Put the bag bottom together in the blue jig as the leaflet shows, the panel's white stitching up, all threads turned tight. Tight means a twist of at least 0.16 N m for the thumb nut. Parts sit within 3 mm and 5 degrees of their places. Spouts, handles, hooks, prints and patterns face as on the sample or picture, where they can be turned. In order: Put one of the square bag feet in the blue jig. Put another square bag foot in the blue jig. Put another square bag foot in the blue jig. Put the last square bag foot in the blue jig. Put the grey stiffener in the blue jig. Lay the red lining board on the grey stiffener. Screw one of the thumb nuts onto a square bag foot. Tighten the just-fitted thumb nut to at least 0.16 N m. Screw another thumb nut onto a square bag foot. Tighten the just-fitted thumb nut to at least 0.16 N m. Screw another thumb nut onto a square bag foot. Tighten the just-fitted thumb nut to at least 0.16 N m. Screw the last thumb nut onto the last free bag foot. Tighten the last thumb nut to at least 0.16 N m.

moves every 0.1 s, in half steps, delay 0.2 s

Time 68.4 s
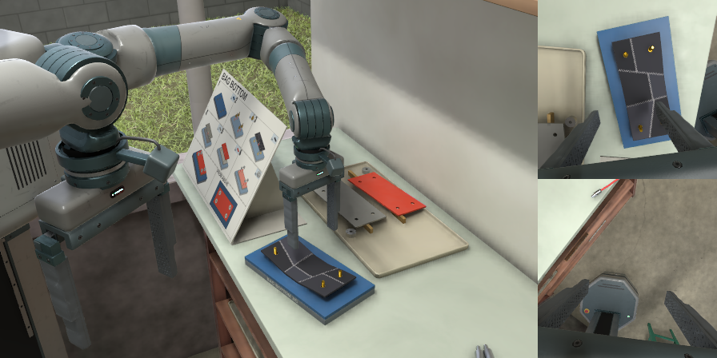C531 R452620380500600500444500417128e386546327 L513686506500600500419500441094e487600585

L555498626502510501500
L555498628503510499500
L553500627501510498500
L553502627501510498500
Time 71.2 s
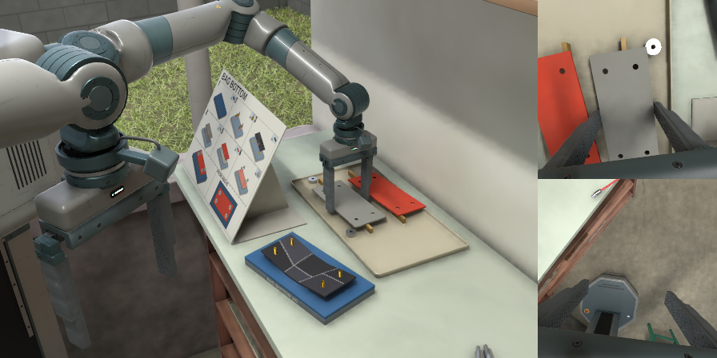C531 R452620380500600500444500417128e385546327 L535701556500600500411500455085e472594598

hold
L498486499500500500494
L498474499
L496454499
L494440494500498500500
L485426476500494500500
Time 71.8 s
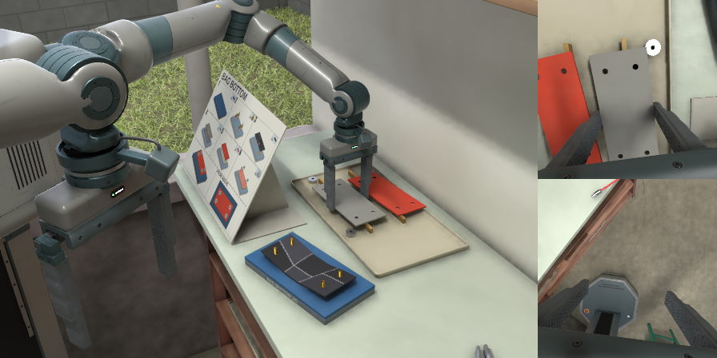C531 R452620380500600500444500417128e385546327 L536699556500600500411500455085e472594599

L476420452500492500500
L463432420500490500500
L454450396500490500500
L445472381499490502500
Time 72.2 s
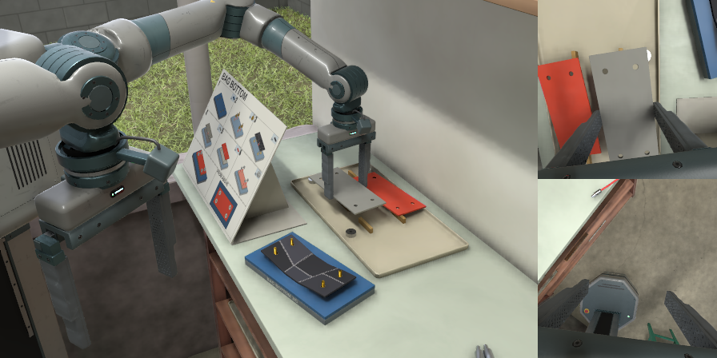C531 R452620380500600500444500417128e385546327 L534688552500600500412500452085e469592600

L444486376499490502500
L443494374499490502500
Re504502501 L441498373500490500500e556522453
L441498373500490500500
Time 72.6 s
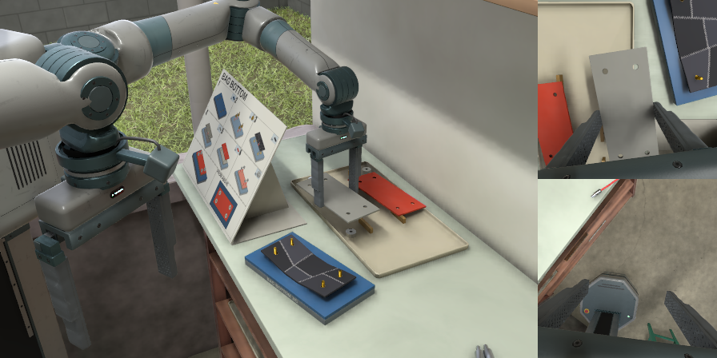C531 R452620380500600500444500417128e385546327 L526684534500600500415500447085e473593598

L442496371498492499500
L440498369498492499500
L441504373500492500500
L445518385500490500500
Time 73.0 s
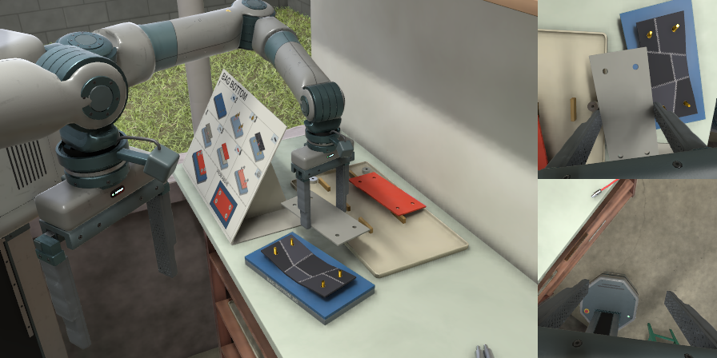C531 R452620380500600500444500417128e386546327 L517684514500600500418500443085e481597591

L453530400499490502500
L468536432
L480536460497494501500
L489524484
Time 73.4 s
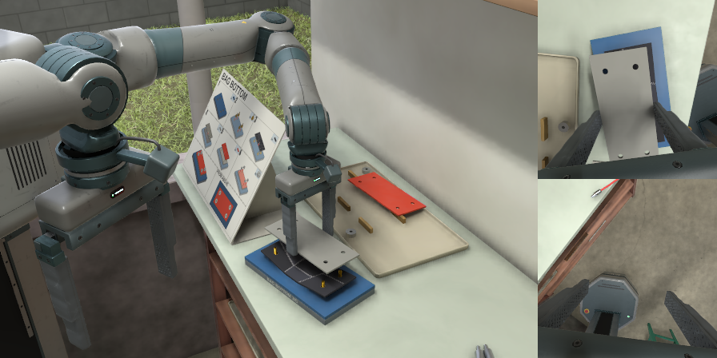C531 R452620380500600500444500417128e386546327 L509687496500600500421500438085e492602579

hold
hold
hold
L498498499
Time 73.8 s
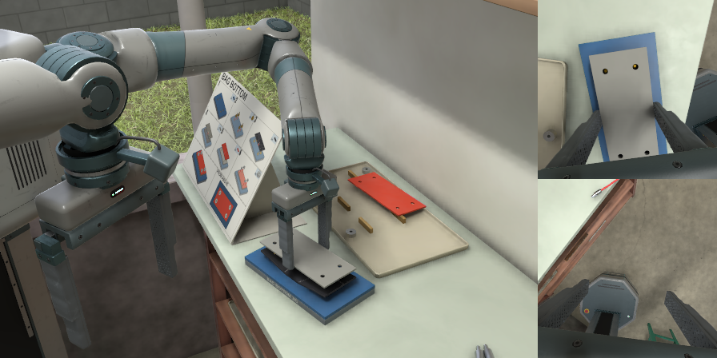C531 R452620380500600500444500417128e386546327 L508691493500600499422499437085e494605575

hold
L498500499
L500504500503500499500
L501510498
L501514498
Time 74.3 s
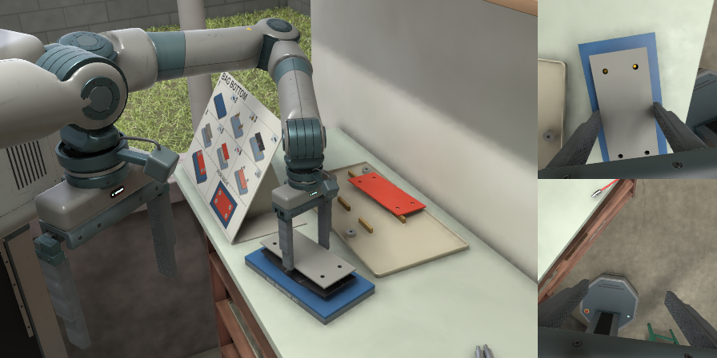C531 R452620380500600500444500417128e386546327 L508691493500600499422499437085e494605575

L499516497e507500492
L498516499
L498514499
L498514499
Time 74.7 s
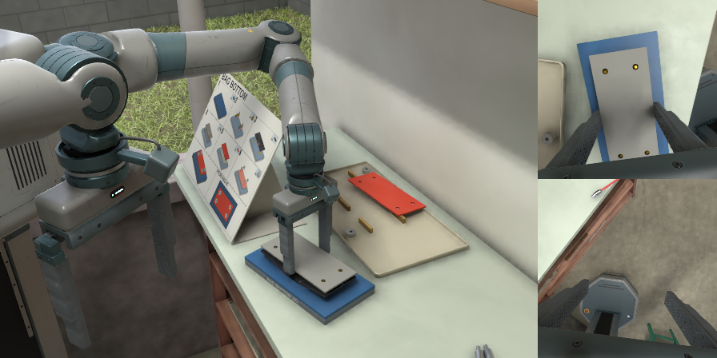C531 R452620380500600500444500417128e386546327 L508694492500600501422500437085e495606574

L498510499
hold
hold
hold
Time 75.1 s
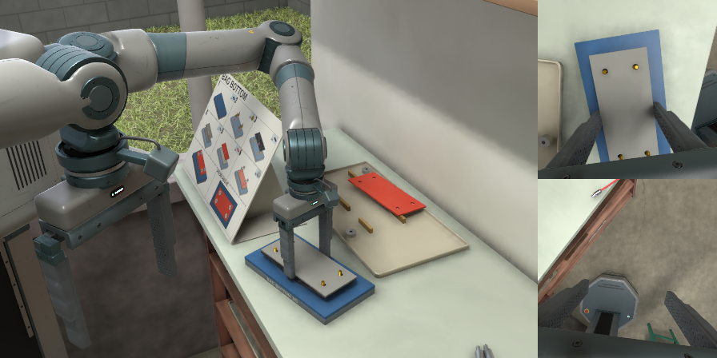C531 R452620380500600500444500417128e386546327 L508696492500600500422500437085e495606573

L496498499
hold
L496498499500500500510
L498498499500500500509
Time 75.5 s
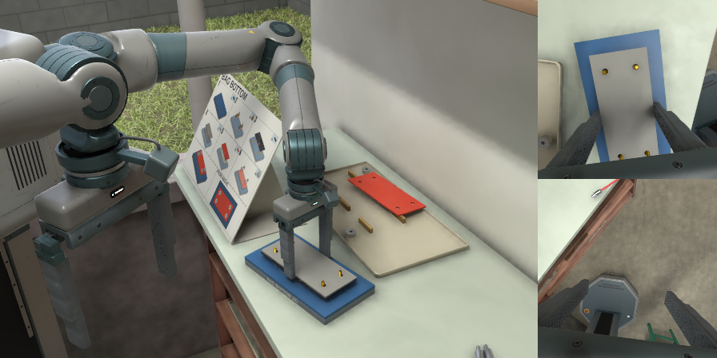C531 R452620380500600500444500417128e386546327 L508697492500600500422500437085e495606573

hold
hold
L498496499
L498486499
L497472501
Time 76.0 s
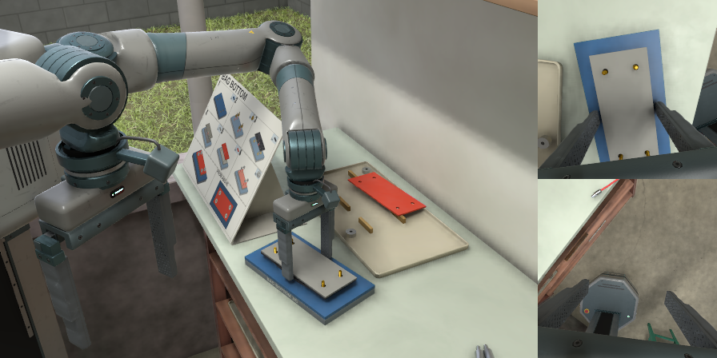C531 R452620380500600500444500417128e386546327 L508697492500600500422500437095e495606573

L499456504
L503446509
L522446535500502500500
L544452565500504500500
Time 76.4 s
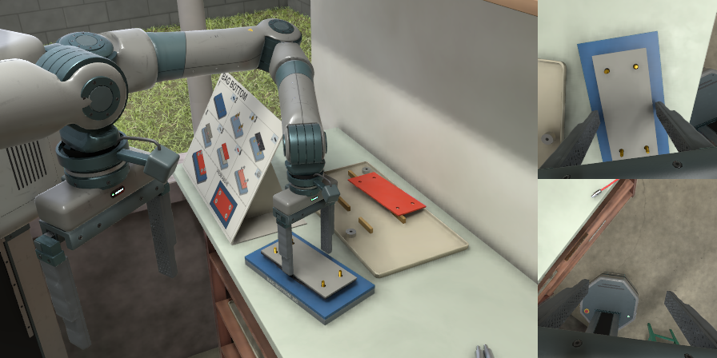C531 R452620380500600500444500417128e386546327 L508693493500600500422500437094e495605574

L563468595500506500500
L575480611500506500500
L581490617501506498500
L582494620501506498504
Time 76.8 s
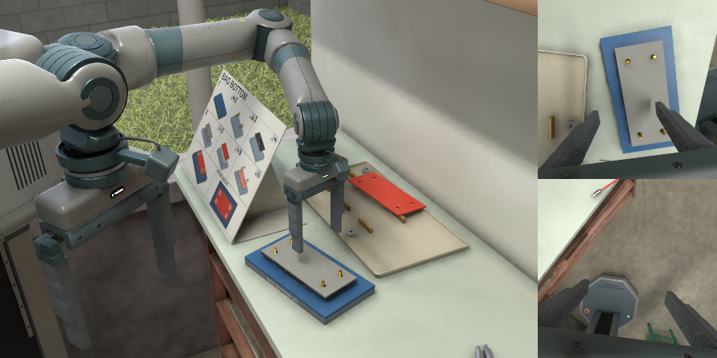C531 R452620380500600500444500417128e386546327 L515686503500600500421500439094e491601580

L582496620501506498500
L582496622501508498500
L584496623
L583496624503506499500
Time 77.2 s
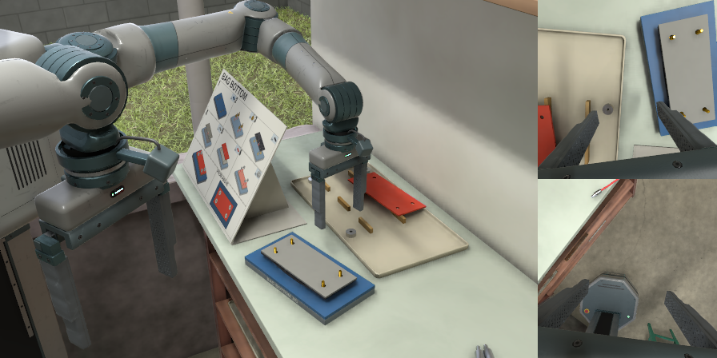C531 R452620380500600500444500417128e385546327 L529685521500600500419500442098e483598589

L584496623503506499500
L582496620503508499500
L582498620
L581504619501506498500
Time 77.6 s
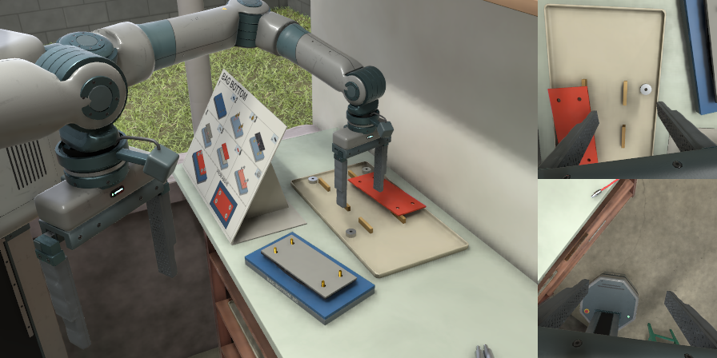C531 R452620380500600500444500417128e385546327 L542685541500600500417500445098e479596593

L575518611501506498500
L565534595501508498500e529512476
L545542568
L527540540503504499500
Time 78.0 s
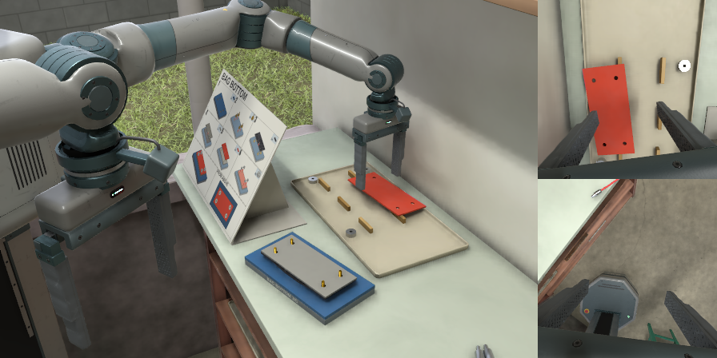C531 R452620380500600500444500417128e385546327 L555687560500600500415500448098e479596593

L511526516
L503512505
hold
hold
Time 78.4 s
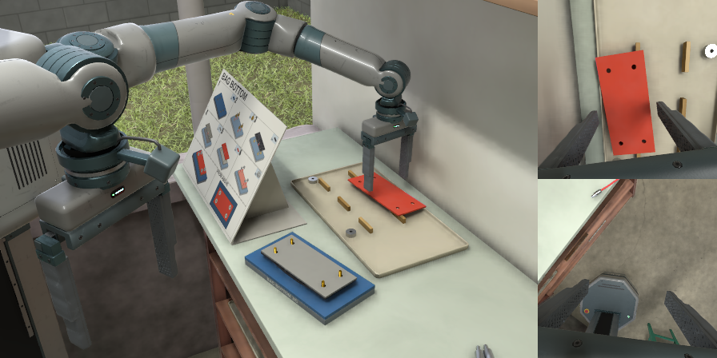C531 R452620380500600500444500417128e385546326 L560693566499600501414500450098e482598589

hold
L492500506
L486502516
L475506536
L468508553
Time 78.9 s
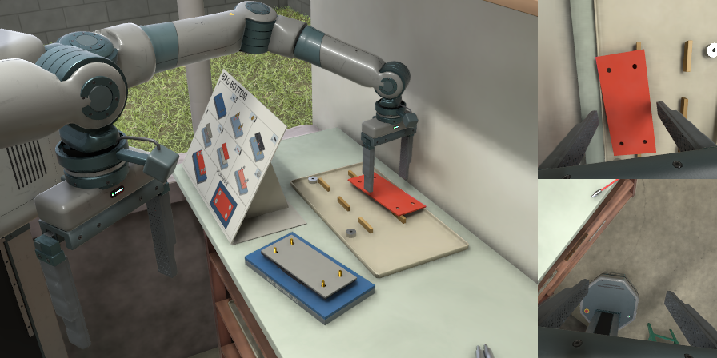C531 R452620380500600500444500417128e385546326 L560693567500600501414500450098e482598589

L464512558
L467514550
L476520534500502500500
L485524518
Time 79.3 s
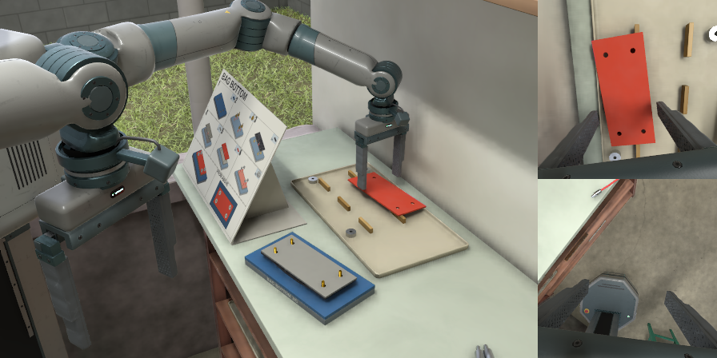C531 R452620380500600500444500417128e385546326 L556695573500600501414500450098e479597593

L493526508
L497524501
L497516501
hold
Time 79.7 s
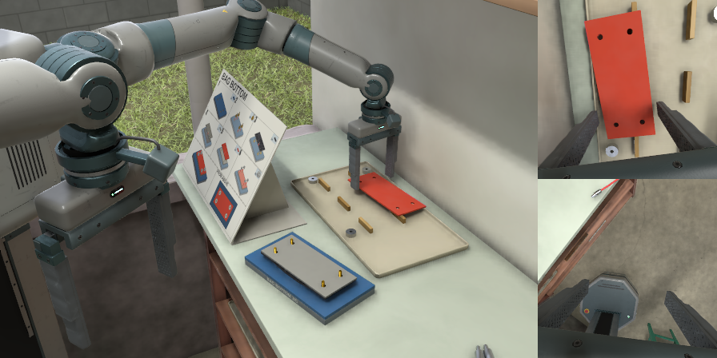C531 R452620380500600500444500417128e385546326 L553699578500600501413500450098e477597594

hold
hold
L496498499500500500491
hold
